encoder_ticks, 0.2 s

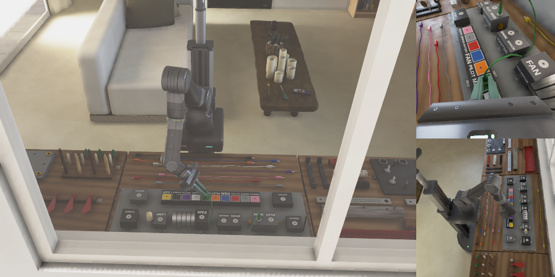R joints 12 55 98 68 50 -143, 481 48 62, 18 68 -71, 97 -26 0, 10. Torso joints 523. Base. Camera 1779 117 1422, -78 -3 -63, -4 100 0
2181,2673,3158,2817,2613,423,10,523,0,0,2048

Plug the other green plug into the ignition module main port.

2184,2672,3159,2817,2617,423,25,524,0,0,2048
